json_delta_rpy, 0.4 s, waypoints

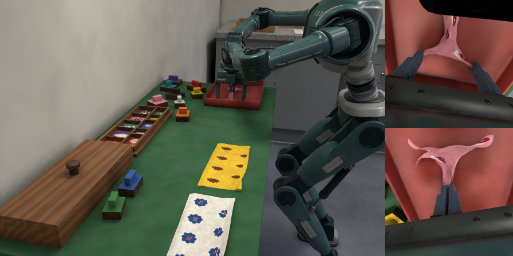R 426 -13 27, 0 0 -100, -99 -13 0, 2. L 415 104 19, 0 -1 -100, -100 1 0, 93. Base. Camera 218 1477 490, 23 -89 -40, -97 -25 0

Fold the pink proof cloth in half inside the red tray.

{"right": {"position": {"x": 2.3, "y": -0.5, "z": -9.2}, "rotation": {"roll": 0.1, "pitch": 0.0, "yaw": 0.3}, "grip": 0.05}, "left": {"position": {"x": -2.8, "y": 2.0, "z": -21.9}, "rotation": {"roll": 0.2, "pitch": 0.9, "yaw": 0.0}, "grip": 0.85}}
